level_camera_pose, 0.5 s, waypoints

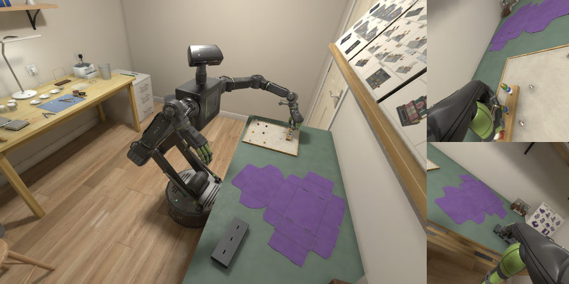R -31 585 682, 0 100 0, 89 0 -45, 96, tips 15 -12 123, 21 106 124, 4 106 125, -13 107 122, -28 104 102. L 601 772 1224, 1 100 0, -34 0 94, 1, tips 18 -34 106, 19 -57 108, 7 -44 68, -10 -41 60, -21 -40 55. Base. Camera 835, 4 60 80, 100 -6 0
R492646420500600500589500455096t500500500i500500500m500500500r500500500l500500500 L650693556501600500466500594001t500500500i500500500m500500500r500500500l500500500 B500500500

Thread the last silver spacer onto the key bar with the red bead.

L650693556501600500466500594012t500506500i499491500m500500505r500500503l500500503
